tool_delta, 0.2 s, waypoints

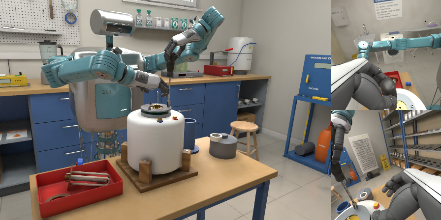R -34 153 838, 19 57 80, 97 0 -24, 46, tips 15 16 124, 21 77 126, 4 77 125. L 24 40 972, -40 84 37, 68 0 73, 25, tips 15 -26 124, 20 -66 125, 4 -65 125. Base. Camera 1243, 1 26 97, 100 -3 0

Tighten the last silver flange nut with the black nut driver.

R501500500500500500501t500500500 L501500501495500507485t507449470i499535483m501519491 B500500500
